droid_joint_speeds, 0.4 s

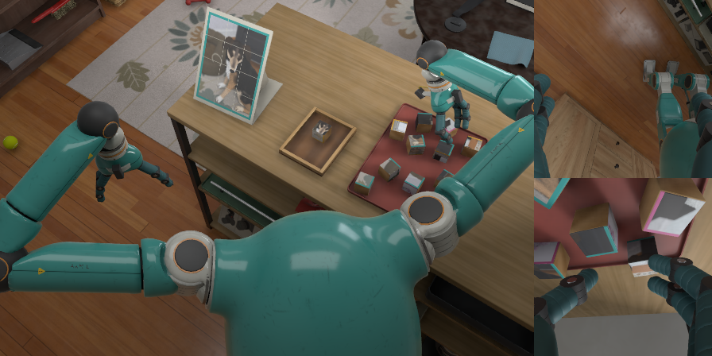R joints 104 90 -83 98 -86 109 -101, 422 -462 87, -39 -34 -86, 66 -75 -1, 46, tips 0 -32 145, 12 31 147, -12 31 147. L joints 122 117 -63 131 -55 104 -42, 306 346 244, 0 0 -100, 0 -100 0, 126, tips 0 75 145, 12 -74 147, -12 -74 147. Torso joints 387. Base. Camera -303 104 1191, 52 -4 -85, -16 -99 -5

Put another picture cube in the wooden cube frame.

[-0.11, 0.23, -0.05, 0.24, -0.38, -0.10, -0.55, 0.63, 0.000, 0.000, 0.000, 0.000, 0.000, 0.000, 0.000, 0.000, 0.000, 0.00, 0.00, 0.00, 0.00, 0.00, 0.00, 0.00, 0.00, 0.000, 0.000, 0.000, 0.000, 0.000, 0.000, 0.000, 0.000, 0.000, 0.000, 0.000, 0.000, 0.000]
